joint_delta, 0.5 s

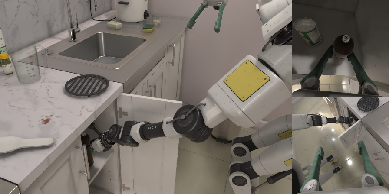R joints 170 42 -105 144 -36 7 -36, 402 -45 1144, 22 63 -74, 89 -44 -11, 124. L joints 74 20 -57 41 -5 -13 -124, 843 304 620, 78 -11 -61, -14 -99 0, 44. Torso joints 378. Camera 271 1118 1476, 27 -81 -51, -95 -32 1

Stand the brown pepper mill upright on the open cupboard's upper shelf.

L502491498477504514498490
